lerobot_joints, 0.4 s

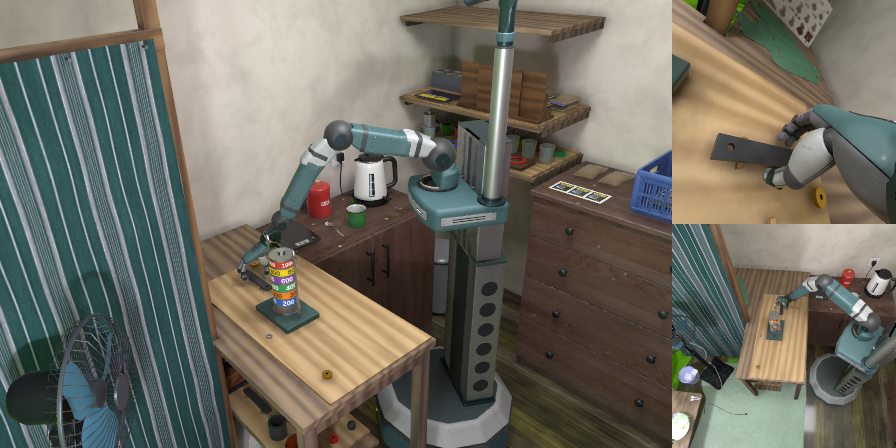R joints 4 68 82 -7 -6, 711 -33 33, 0 -6 -100, 100 2 0, 48, tips 15 17 124, 24 79 125, 6 80 125. Torso joints 792. Base. Camera 659 1692 1116, -13 -88 -46, -98 17 -5
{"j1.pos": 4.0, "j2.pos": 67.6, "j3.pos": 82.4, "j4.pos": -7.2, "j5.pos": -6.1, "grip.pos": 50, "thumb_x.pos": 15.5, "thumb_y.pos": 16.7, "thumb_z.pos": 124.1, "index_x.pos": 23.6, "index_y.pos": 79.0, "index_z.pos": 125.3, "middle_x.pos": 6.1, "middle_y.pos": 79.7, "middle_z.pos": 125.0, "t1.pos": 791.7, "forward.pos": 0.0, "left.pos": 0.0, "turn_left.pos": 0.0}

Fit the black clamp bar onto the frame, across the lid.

{"j1.pos": 4.0, "j2.pos": 68.3, "j3.pos": 81.9, "j4.pos": -7.6, "j5.pos": -6.1, "grip.pos": 52, "thumb_x.pos": 14.7, "thumb_y.pos": 14.3, "thumb_z.pos": 124.0, "index_x.pos": 23.3, "index_y.pos": 79.5, "index_z.pos": 125.2, "middle_x.pos": 6.1, "middle_y.pos": 79.3, "middle_z.pos": 124.8, "t1.pos": 791.7, "forward.pos": 0.2, "left.pos": 0.0, "turn_left.pos": 0.0}
